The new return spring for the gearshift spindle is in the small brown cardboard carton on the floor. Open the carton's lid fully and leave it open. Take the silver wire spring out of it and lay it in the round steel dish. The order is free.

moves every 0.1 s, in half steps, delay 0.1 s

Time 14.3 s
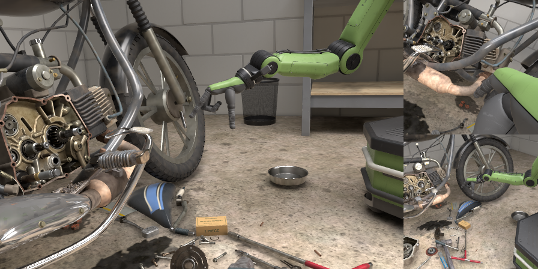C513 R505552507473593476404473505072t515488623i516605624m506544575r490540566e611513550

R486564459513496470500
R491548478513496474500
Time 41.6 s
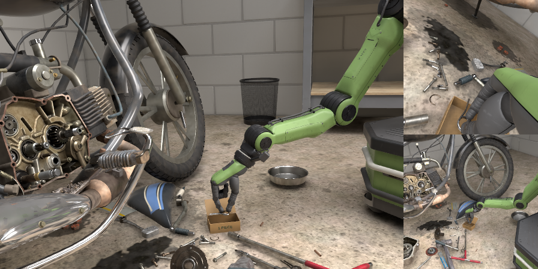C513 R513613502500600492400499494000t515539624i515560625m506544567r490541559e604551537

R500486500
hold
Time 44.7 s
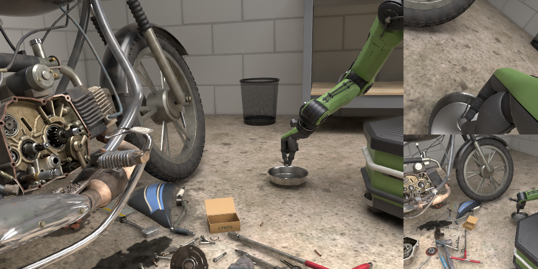C513 R576606582490599496466500594000t515539625i516560625m507545564r490543557e646538604

Rr500499502
hold
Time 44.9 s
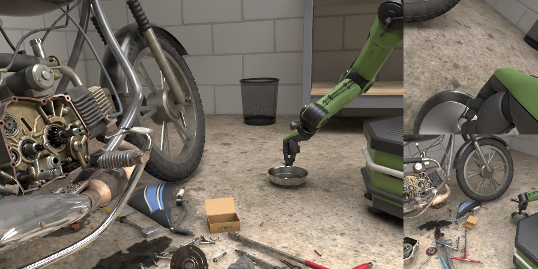C513 R578609585490599498470499595000t515540625i516561626m507544566r490542559e646537605

hold
hold
R498506500500516502500
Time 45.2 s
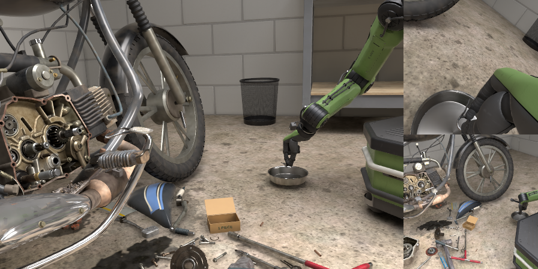C513 R578609585491600498470499595000t515540625i516561626m507544567r490541560e646537604

R498514500500532502500
R498520498500540500500
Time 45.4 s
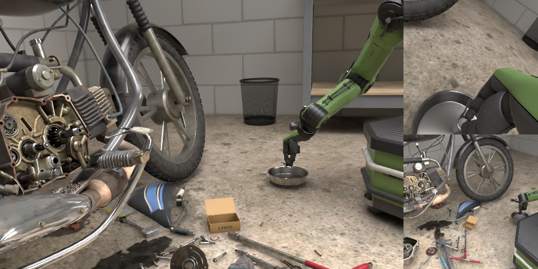C513 R578610585490599498477499597000t515540625i516561626m507544567r490541560e646540601

R500520496500538500500
R500520490500538500500
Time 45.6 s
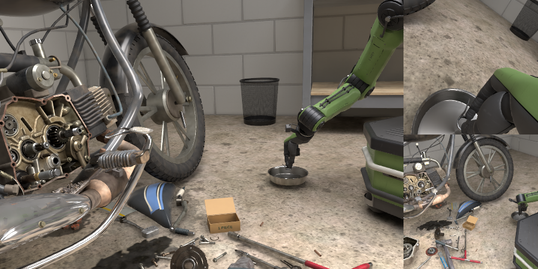C513 R578611585490599500488499599000t515540625i516561626m507544567r490541560e645542599

R503520486500536498500
R500526488500534498500
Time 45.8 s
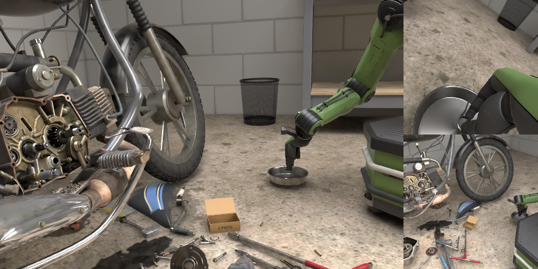C513 R578614584490599501505499600000t515540625i516561626m507544567r490541560e643548592

R498532496500530500500
R496528500500522500500
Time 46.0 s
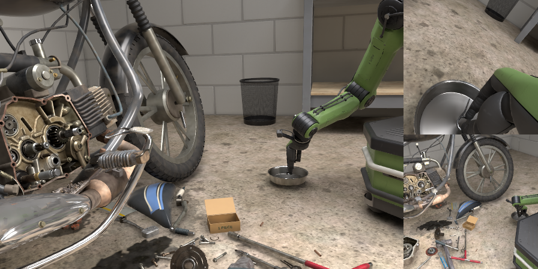C513 R578617583491600502516499599000t515540625i516561626m507544567r490541560e641550588

R498520500500514500500
R498510500500508500500
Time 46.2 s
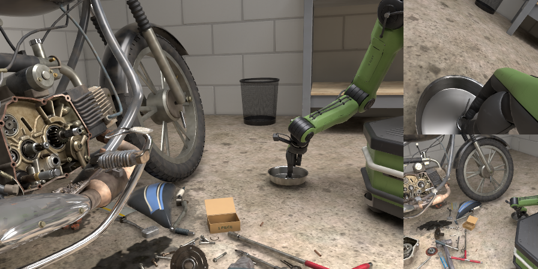C513 R577620583491600503523499597000t515540625i516561626m507544567r490541560e640551586

R500506500
R500502500
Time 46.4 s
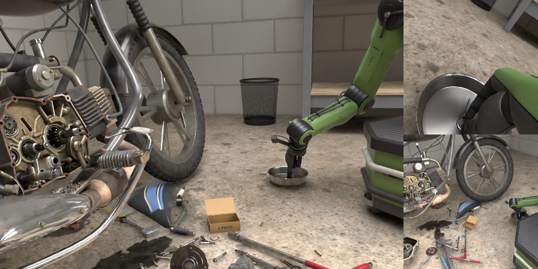C513 R577621583491600503526499597000t515540625i516561626m507544567r490541560e640552586

hold
Rt500505498i500494498
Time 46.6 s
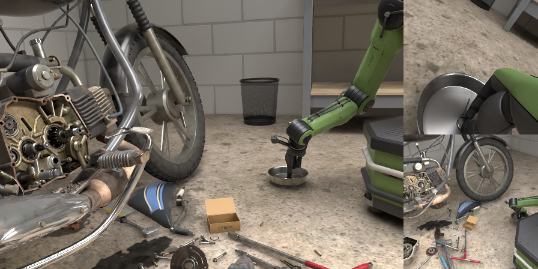C513 R577621583491600503526499597000t515540625i516561626m507544567r490541560e640552586

Rt501506498
Ri501493498r500500499
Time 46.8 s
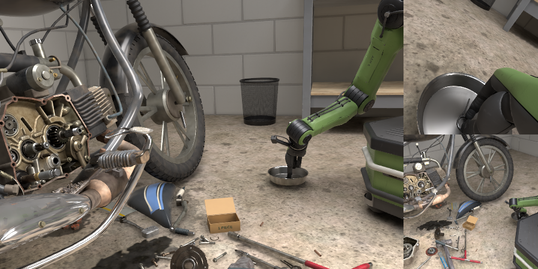C513 R577621583491600503526499597000t515540625i516561626m507544567r490541560e640552586

Rt500498499i500500499m500500501r500500501
R500500500t500482501i500513501m500499503r500499504
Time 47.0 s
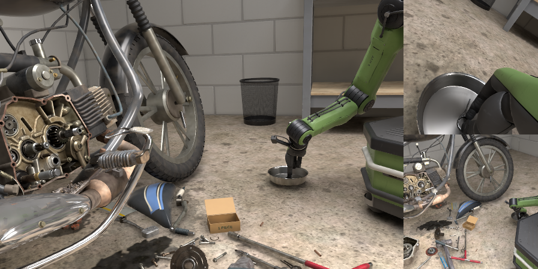C513 R578621583491600503526499597000t515540625i515561625m507544567r490541560e640552586

Rt500472500i499521500m500498504r500499506
R500496500t500473500i499521500m500498504r500499505
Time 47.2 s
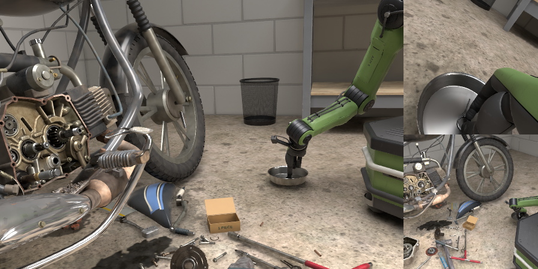C513 R578621583491600503526499597007t515533625i515566626m507543569r490541562e640552586

R500492500t500481499m500501505
R500486500502500500500t500493499
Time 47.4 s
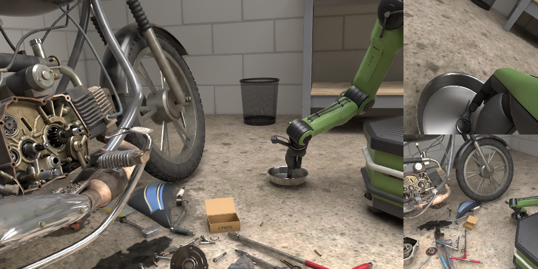C513 R578621583491600503525499597028t515517625i515579626m507542571r490540565e640552586

R500474500504500502500t500498500
R500460500506500502500t500501500
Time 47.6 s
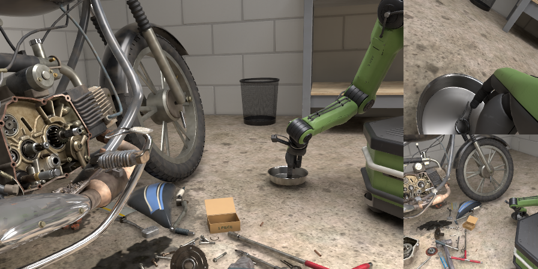C513 R578619583491599504525498597039t515510624i515583625m507543574r490540566e640551587

R500440500508498502500
R500426498510498502500
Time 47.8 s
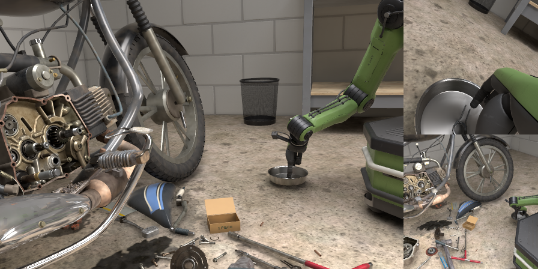C513 R578614583490599506525497597038t515510624i515583625m507543575r490540566e640550589

R502418498508492508500
R502418500505488516500
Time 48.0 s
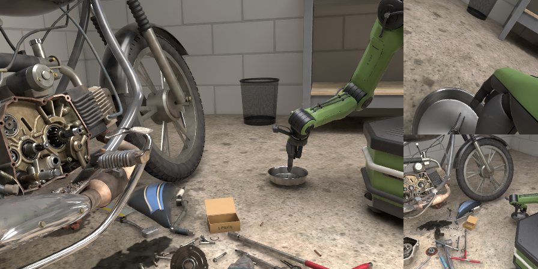C513 R577606583488599509524494597038t515511624i515583625m507543575r490540566e639547592

R504430500503486518500
R502448500501488516500
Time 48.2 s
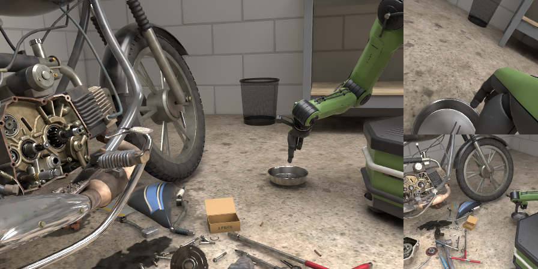C513 R578597583481598510520493598038t515511624i515583625m507543575r490540566e640543597

R502472500
R500490500500498504500
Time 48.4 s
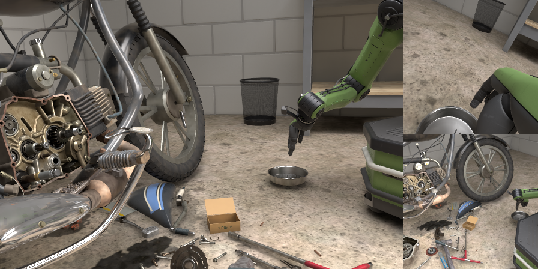C513 R578593583476596510516494598038t515511624i515583625m507543575r490540566e641541600

hold
R500500502
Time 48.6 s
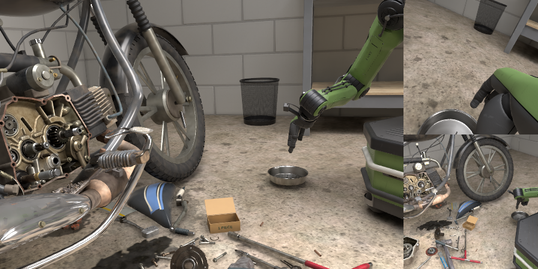C513 R578592583475596510516494599038t515511624i515583625m507543575r490540566e641541600

hold
hold
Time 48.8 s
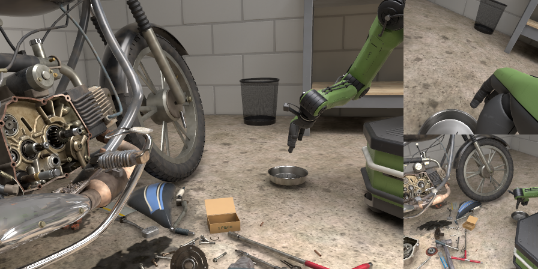C513 R578592583475596510516494599038t515511624i515583625m507543575r490540566e641541600

hold
hold
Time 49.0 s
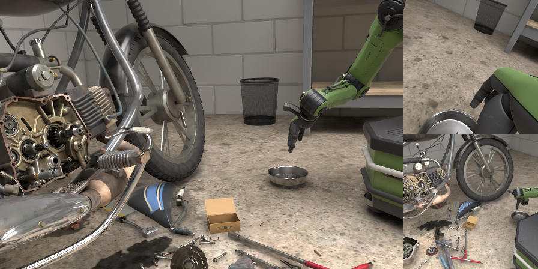C513 R578592583475596510516494599038t515511624i515583625m507543575r490540566e641541600

hold
hold
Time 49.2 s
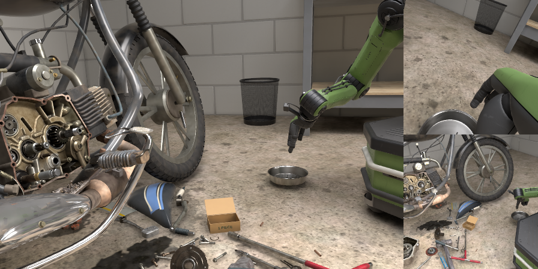C513 R578592583475596510516494599038t515511624i515583625m507543575r490540566e641541600

hold
hold
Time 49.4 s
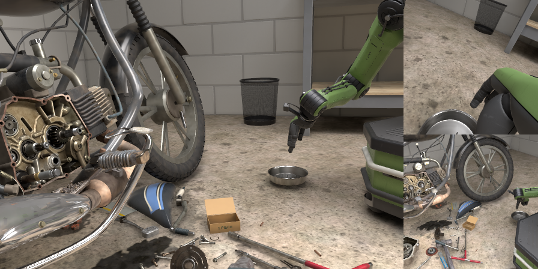C513 R578592583475596510516494599038t515511624i515583625m507543575r490540566e641541600

done
